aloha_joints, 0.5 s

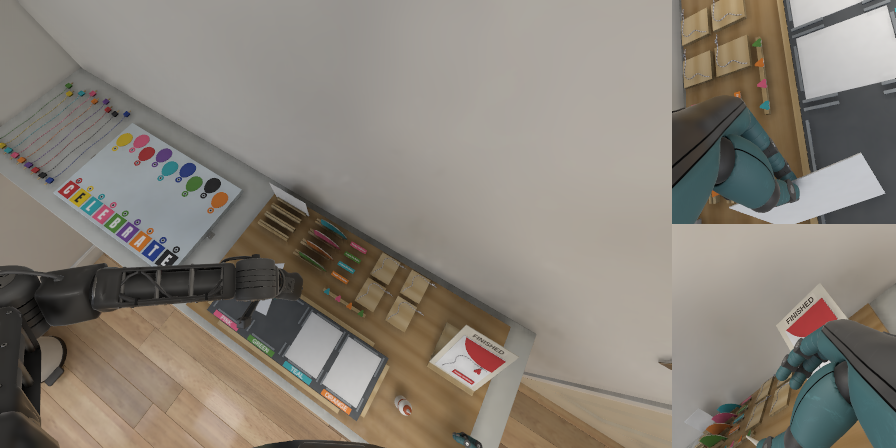R joints -47 53 -68 86 -123 -97 -129, -28 -256 147, 65 75 -13, 76 -66 0, 58, tips 15 10 124, 24 83 126, 6 83 125, -10 40 66. L joints 53 52 -97 126 44 -69 -13, 307 163 148, 16 50 -85, 1 86 51, 0, tips 15 -39 125, 17 -51 126, 7 -44 66, -10 -41 59. Torso joints 674. Base. Head 3 69. Camera 216 3 872, 36 2 -93, 4 -100 0
[0.933, 0.901, -1.694, 2.207, 0.759, -1.204, -0.219, 0.00, 0.015, -0.039, 0.125, 0.017, -0.051, 0.126, 0.007, -0.044, 0.066, -0.010, -0.041, 0.059, -0.822, 0.918, -1.183, 1.508, -2.155, -1.689, -2.255, 0.60, 0.015, 0.010, 0.124, 0.024, 0.083, 0.126, 0.006, 0.083, 0.125, -0.010, 0.040, 0.066, 0.674, 0.000, 0.000, 0.000, 0.045, 1.201]

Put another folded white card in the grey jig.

[0.895, 0.703, -1.888, 2.229, 0.647, -1.443, -0.368, 0.00, 0.016, -0.046, 0.123, 0.018, -0.046, 0.124, 0.007, -0.044, 0.066, -0.010, -0.041, 0.059, -0.822, 0.918, -1.183, 1.509, -2.155, -1.688, -2.256, 0.60, 0.015, 0.010, 0.124, 0.024, 0.083, 0.126, 0.006, 0.083, 0.125, -0.010, 0.040, 0.066, 0.674, 0.000, 0.000, 0.000, 0.043, 1.201]
